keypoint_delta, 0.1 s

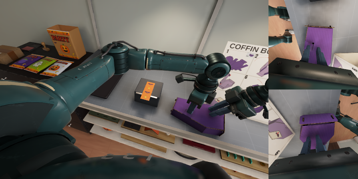R 328 405 282, -49 85 17, -32 0 -95, 18. L 241 400 292, 1 100 0, 64 0 77, 22. Base. Head 31 45. Camera 1305, 0 70 71, 100 0 0

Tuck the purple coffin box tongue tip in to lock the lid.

R500504500500501500500500500 L501506501501500500501500500 B500500500
